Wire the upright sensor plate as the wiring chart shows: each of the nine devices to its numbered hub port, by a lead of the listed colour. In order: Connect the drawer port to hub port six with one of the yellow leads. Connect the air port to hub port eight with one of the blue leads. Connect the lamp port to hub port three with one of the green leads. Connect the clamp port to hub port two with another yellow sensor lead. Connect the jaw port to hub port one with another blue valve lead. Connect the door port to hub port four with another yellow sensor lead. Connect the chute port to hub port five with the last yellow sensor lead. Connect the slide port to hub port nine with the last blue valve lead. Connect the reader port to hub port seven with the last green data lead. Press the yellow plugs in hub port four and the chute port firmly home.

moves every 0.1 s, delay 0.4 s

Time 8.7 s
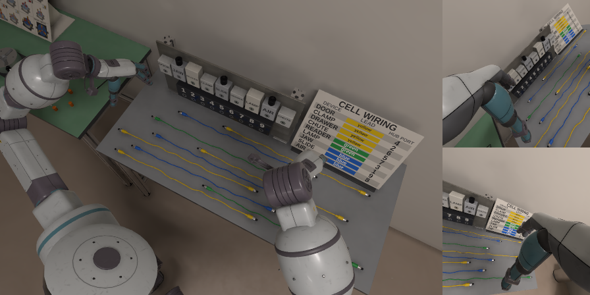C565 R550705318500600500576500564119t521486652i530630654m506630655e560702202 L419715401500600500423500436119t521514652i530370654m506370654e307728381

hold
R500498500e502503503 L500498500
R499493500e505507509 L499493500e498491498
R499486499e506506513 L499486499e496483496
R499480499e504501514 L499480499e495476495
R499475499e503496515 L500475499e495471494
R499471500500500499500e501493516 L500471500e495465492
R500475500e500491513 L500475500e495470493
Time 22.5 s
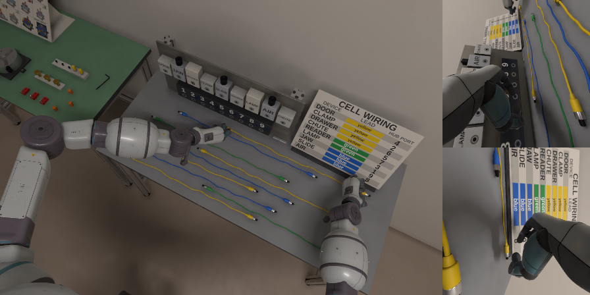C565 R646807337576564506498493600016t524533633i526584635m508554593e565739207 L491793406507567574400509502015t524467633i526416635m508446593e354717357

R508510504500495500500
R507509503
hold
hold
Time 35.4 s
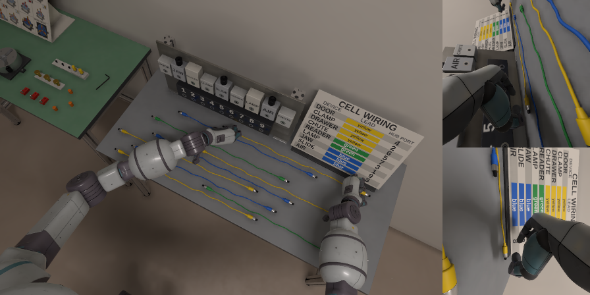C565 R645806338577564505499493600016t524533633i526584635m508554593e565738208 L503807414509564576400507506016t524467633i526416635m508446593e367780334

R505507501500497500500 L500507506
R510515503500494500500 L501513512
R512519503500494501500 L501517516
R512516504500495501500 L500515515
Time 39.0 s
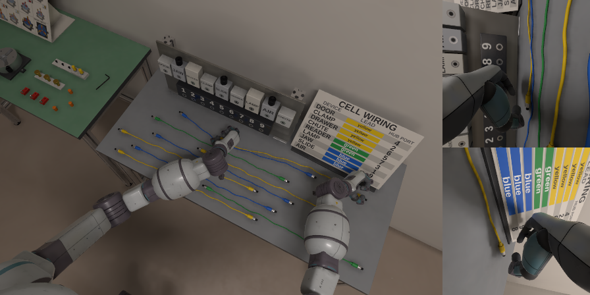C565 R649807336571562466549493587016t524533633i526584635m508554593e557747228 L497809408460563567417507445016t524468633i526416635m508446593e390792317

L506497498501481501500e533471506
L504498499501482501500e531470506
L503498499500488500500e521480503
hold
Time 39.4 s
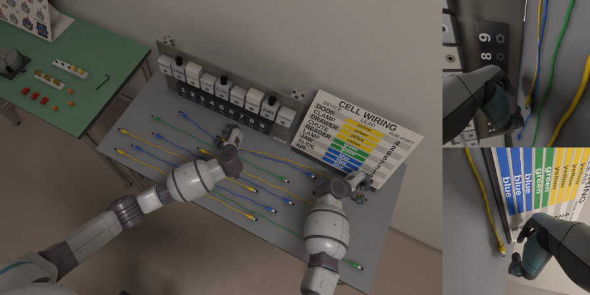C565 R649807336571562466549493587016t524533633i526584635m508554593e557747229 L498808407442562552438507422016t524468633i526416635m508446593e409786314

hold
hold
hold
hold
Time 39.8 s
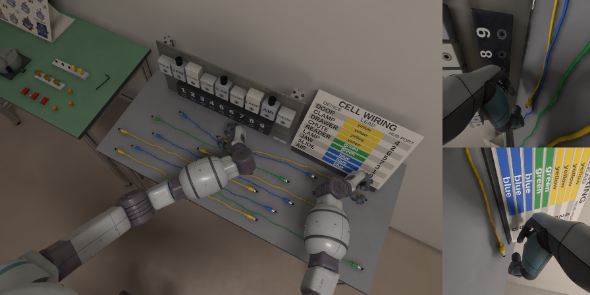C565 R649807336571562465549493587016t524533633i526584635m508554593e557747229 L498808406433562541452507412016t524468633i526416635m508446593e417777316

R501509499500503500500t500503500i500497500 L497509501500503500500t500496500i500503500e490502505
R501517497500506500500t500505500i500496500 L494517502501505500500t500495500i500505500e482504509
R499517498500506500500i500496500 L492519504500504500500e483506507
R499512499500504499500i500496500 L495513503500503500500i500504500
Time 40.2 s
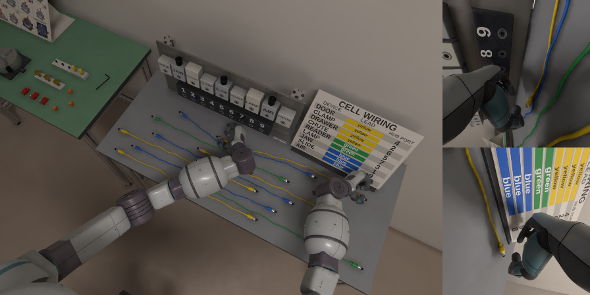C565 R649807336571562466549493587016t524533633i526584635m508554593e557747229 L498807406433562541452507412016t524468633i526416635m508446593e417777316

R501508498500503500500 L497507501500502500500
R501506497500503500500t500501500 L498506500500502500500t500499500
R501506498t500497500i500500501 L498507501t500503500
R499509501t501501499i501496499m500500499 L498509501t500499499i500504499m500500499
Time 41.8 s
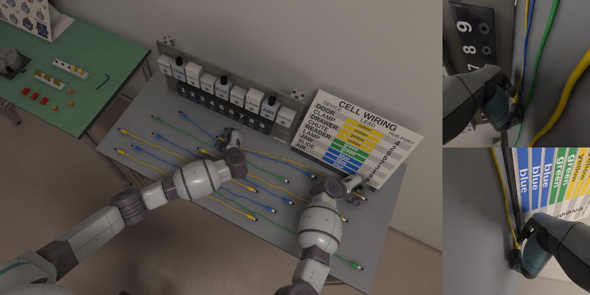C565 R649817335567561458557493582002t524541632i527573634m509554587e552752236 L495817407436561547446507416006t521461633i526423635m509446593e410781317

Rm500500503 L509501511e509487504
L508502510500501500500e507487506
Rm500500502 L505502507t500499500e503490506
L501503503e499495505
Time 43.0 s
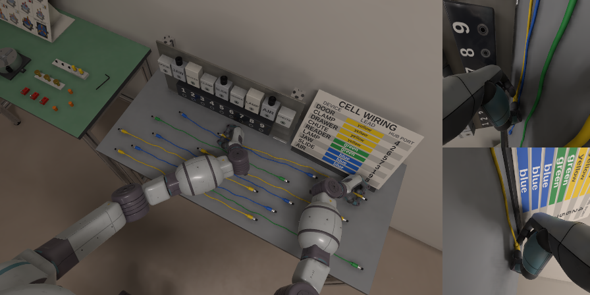C565 R649817335567561458557493582004t524540632i527573634m509554591e552752236 L498818411437561547445507417003t523458631i526423635m509446593e413775320

Rt502509497i501492497m500500496
Rt502513495i502488495 Lt501498502i500502500
Rm500500496 Lt502499500i500503498
Ri502488495m500500496 Lt503494498i502508496m500500497
Rt502512495m500500496 Lt504489495i503513493m500501496
Ri502488494m500500496 Lt504488495i503513493
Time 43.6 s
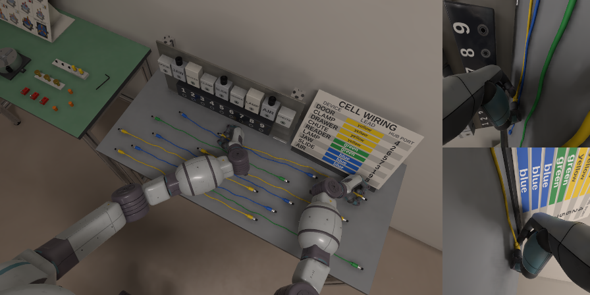C565 R649817335567561458557493582001t524542632i527572634m509554588e552752236 L498817411437562547445507417001t522457632i527426636m509446593e413776320

R501504500m500500496 L500504501i502513494m500500496
R499499501 L501499500m500500496
R498493502500500500500m500501497 L502493498t503488495m500500496
R496485503e506491496 L504485495t503487494i501513493m500500496
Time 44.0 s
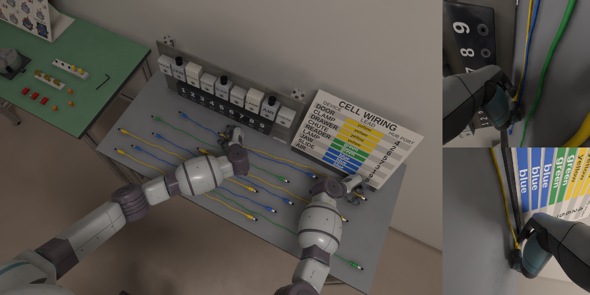C565 R649817335567561459557492582001t524542632i527572634m509554583e552752236 L498817411437561547445507417000t522457632i528427635m509447589e413776320

R495480503t501509497i502491496m500501498 L505480494t502490496i500510495m500500496
R493479503t501507498i501492497 L505479493t502494498i500506497m500500496
R494483503t501505498i501494497 L504483494m500499497
R497489503i501494497 L503490496
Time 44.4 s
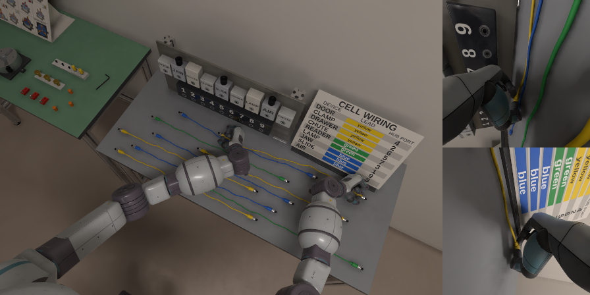C565 R648814336567561459557493582001t524542632i527572634m509555579e553750235 L499815410436561547445507417000t523457633i528428635m509447584e412776321

Lm500498498
hold
Lt501492497i501507497
L501500501
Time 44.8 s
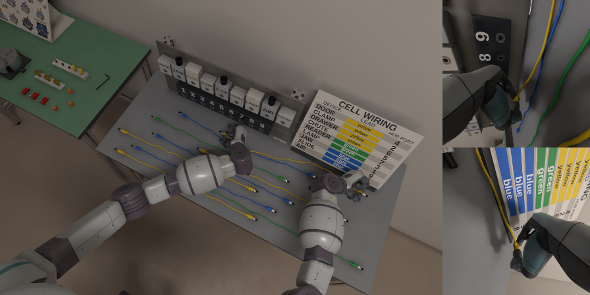C565 R646807337567561459557492582002t524542633i527572635m509556578e555748233 L500808408437561547445507417000t524457633i527428635m509446580e413774321

L504504506t501492496e504491505
L507509511i501508496e508484507
L508514512t501491496i502509496e510482505
L507517509t501489495i502510495e509486502
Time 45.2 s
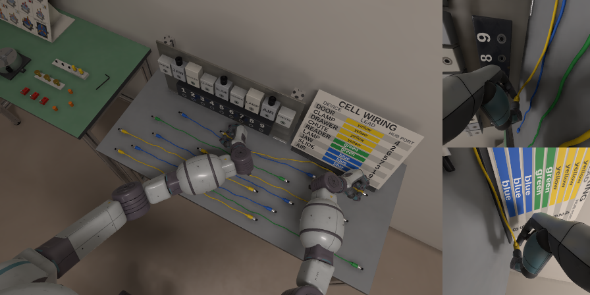C565 R646807337567561459557492582002t524542633i527572635m509556578e555747233 L501808408436561547445507417000t524457634i527428635m509444579e413774321

L503517505t501488494i502511494e505492502
L501514503t502486492i502512493e502496501
L501507502t502485492e500497500
L500503500
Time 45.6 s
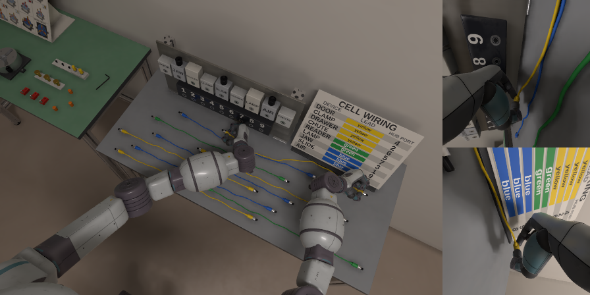C565 R646807337567561459557492582002t524542633i527572635m509556578e555747233 L504813412436561547445507417000t524458634i527429636m509444579e418767323

hold
hold
hold
Lt501489494i502510494
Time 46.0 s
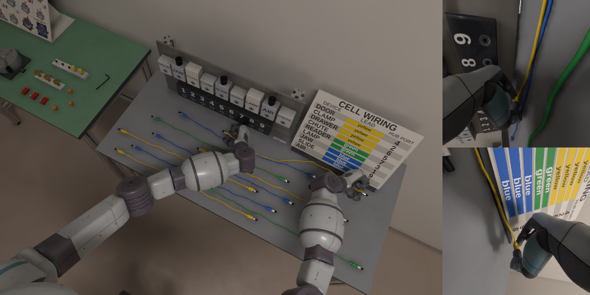C565 R646807337567561459557492582002t524542633i527572635m509556578e555747233 L504816413436561547445507417000t524457634i527429636m509444579e419766323

Lt501496498i501503498
Lt500501500i500499500
hold
Lt500502500i500499500
Li500499500
Lt500503500i499497500
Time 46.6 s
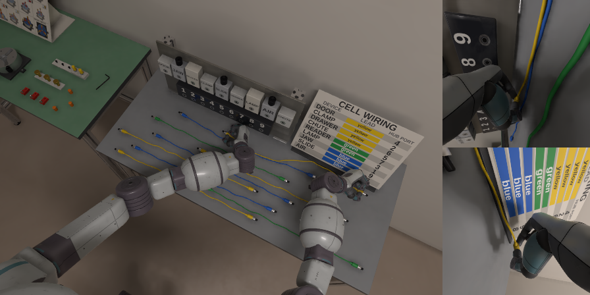C565 R646807337567561459557493582002t524542633i527572635m509556578e555748233 L504817413436561547445507417001t524458634i527429636m509444579e418766323

Lt500503500i499495500m500501503
Lt500502500m500501507
Lm500500507
L500499500500501500500t500499500m500500508
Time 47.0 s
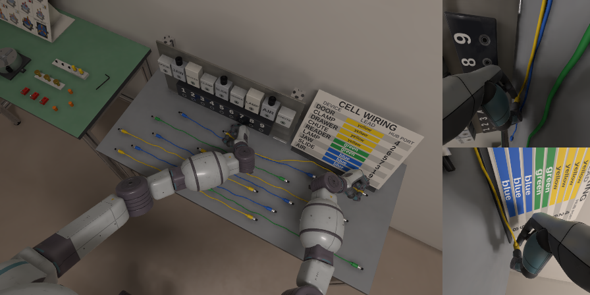C565 R646807337567561459557493582002t524542633i527572635m509556578e555748233 L504817413436561547445507417003t524459634i527428636m509444579e418766323

L500495498500503500500m500500507
L499490495500506500500m500501506
L498485492500509500500m500500503
L498484491500510500500m500500502
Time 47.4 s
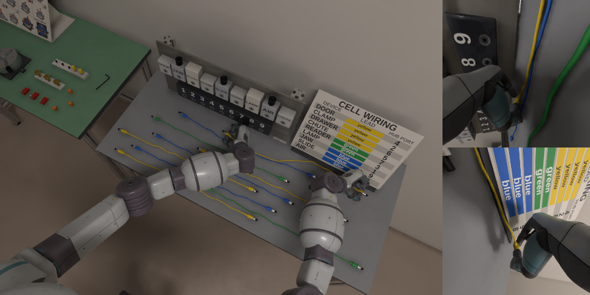C565 R646807337567561459557493582002t524542633i527572635m509556578e555748233 L504817413436561547445507417007t524462634i526423636m509445585e418766323

L498486492500509500500
L499489494499506500500
L499494497499503500500
L500497499500501500500
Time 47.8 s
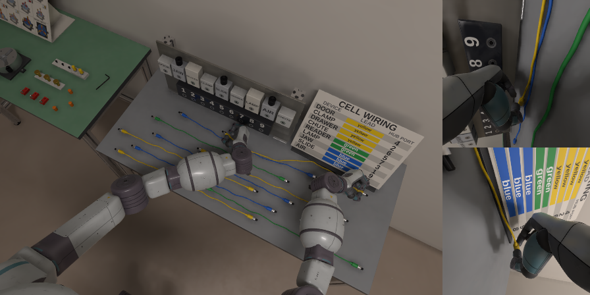C565 R646807337567561459557493582002t524542633i527572635m509556578e555748233 L504813411441561552438507422006t524461634i526423636m509446592e411768326

hold
hold
L499509505500499500500
L497517509500498500500
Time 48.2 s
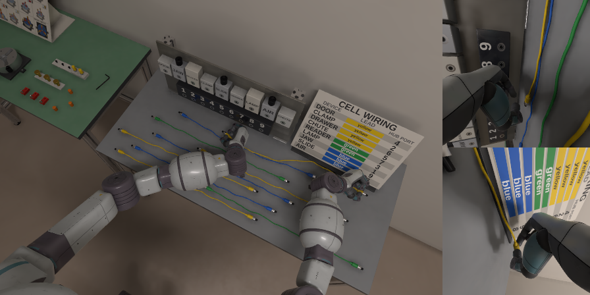C565 R646807337567561459557492582002t524542633i527572635m509556578e555748233 L504808409446562558431507428006t524461634i526423636m509446593e404770329

Rt500505499 L497519511500498500500
L498514509500498500500
L499510505
L499507501
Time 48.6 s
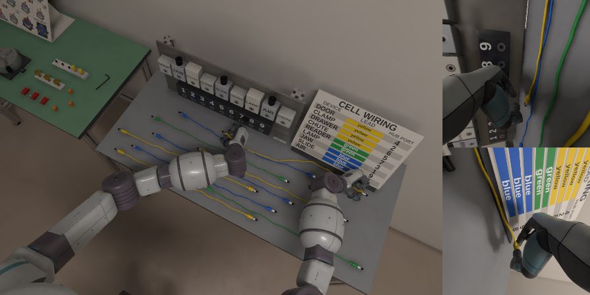C565 R646807337567561459557492582002t524542633i527572635m509556578e555748233 L503809409446561558431507428006t524461634i526423636m509446593e404770329

L497504498
R500500500 L495502495
L494501494e492502503
L495501494e493501503
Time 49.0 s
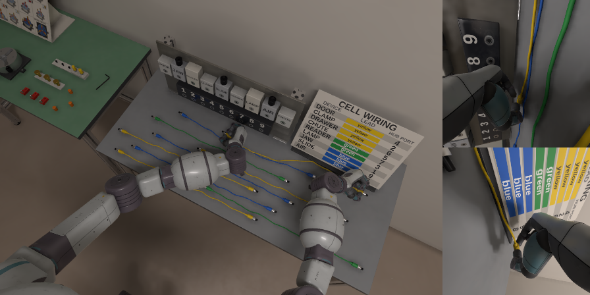C565 R646807337567561459557493582002t523542633i527572635m509556578e555748233 L502815413444561556434507426006t524461634i526423636m509446593e407771328

L497501497
L500503499
L502505502
L502507502
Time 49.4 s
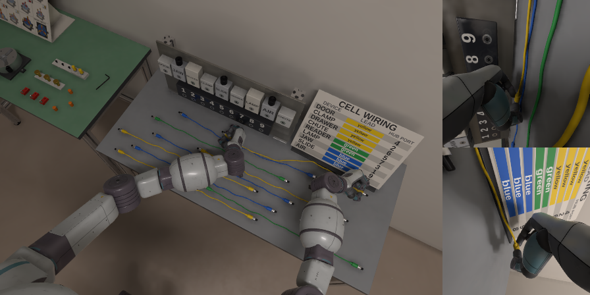C565 R646807337567561459557493582002t523542633i527572635m509556578e555748233 L501816411444561556433507426006t524461634i526423636m509446593e404772328

L501506501
Lt503500500
hold
Lt504500500
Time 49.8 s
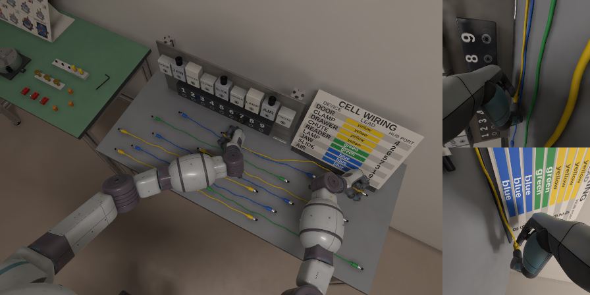C565 R646807337567561459557492582002t523542633i527572635m509556578e555747234 L500817411444561556433507426006t523461634i526422636m509446593e404772328

L500503501t505499500
L500499501
L501495502t506499501
L504496505
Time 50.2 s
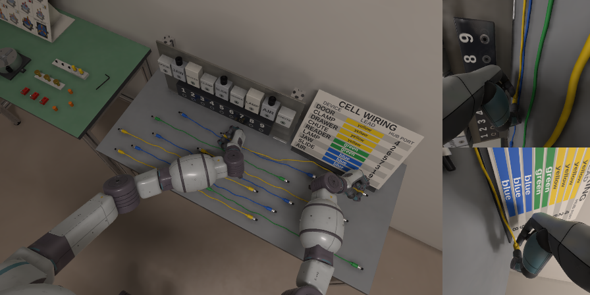C565 R646807337567561459557492582002t523542633i527572635m509556578e555747234 L500818411444561556433507426006t521461633i526423636m509446593e404772328

L507498507
L509500509t500499500
L509500509t499500500
L505501506
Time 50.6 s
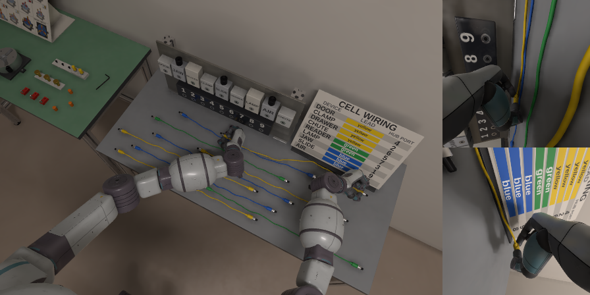C565 R646807337567561459557493582002t523542633i527572635m509556578e555748234 L501817411444561556433507426006t526461633i526423636m509446593e405772328

L502502501t499500500
L498505499t498500500
L497507498t499500500
hold
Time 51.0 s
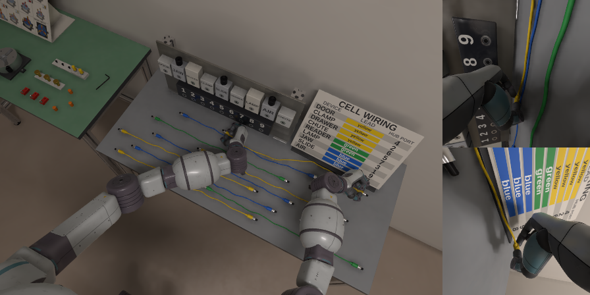C565 R646807337567561459557492582002t523542633i527572635m509556578e555747233 L504816415444561556434507426006t526461634i526423636m509446593e409769327

L499505500
Lt501503502
Lt501504502
Lt501502502i500502500
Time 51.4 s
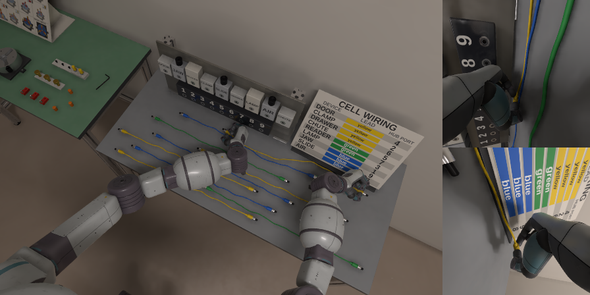C565 R646807337567561459557492582002t523542633i527572635m509556578e555747234 L504818414444561556433507426004t523458632i526423636m509446593e409770326

Lt502497501i501505500
Li501505500
Li501506500
L498504501t501497500i500500499
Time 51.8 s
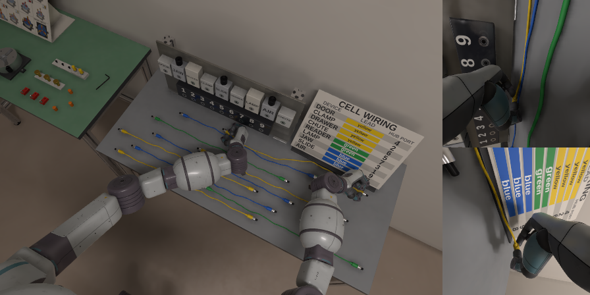C565 R646807337567561459557492582002t523542633i527572635m509556578e555747234 L504818414444561556433507426004t523459632i526423636m509446593e410770326

Lt501499499i500504498
Lt502493497i502509496m500500497
L499504501t503489495i503514494m500501496
L499503500t503488494i503514493
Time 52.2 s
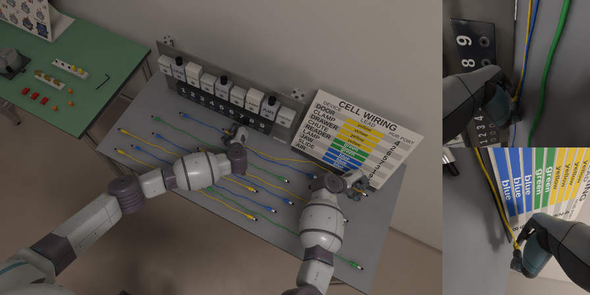C565 R646807337567561459557492582002t523542633i527572635m509556578e555748234 L504818414445562556433508426001t523457633i527426636m509446593e409770326

L500499497m500500496
L501493494t503488494m500500496
L501486491m500500496
L501481488t502491496i501510495m500500496
